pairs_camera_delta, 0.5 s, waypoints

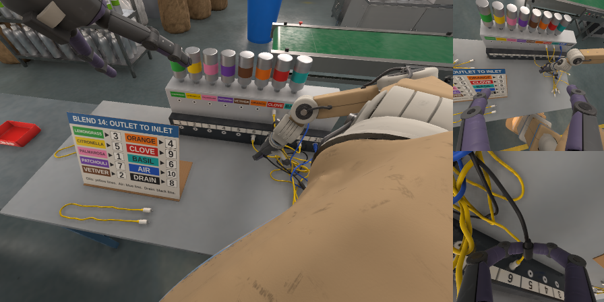R 149 21 765, -14 37 92, -88 38 -29, 8, tips 0 -13 129, 0 12 129. L -134 -136 295, 33 12 94, 94 3 -33, 126, tips 0 75 146, 0 -74 147. Base. Head -45 52. Camera 705, 0 -61 -79

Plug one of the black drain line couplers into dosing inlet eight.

R: position x=+20 y=-38 z=+41 rotation rx=+5.9 ry=+20.5 rz=+28.2 grip=-8 thumb thumb_x=+0 thumb_y=+17 thumb_z=-11 index index_x=+0 index_y=-27 index_z=-18 | L: position x=+0 y=+0 z=+0 rotation rx=-0.1 ry=+0.1 rz=-0.1 | base forward=+0 left=+0 turn_left=+0.0
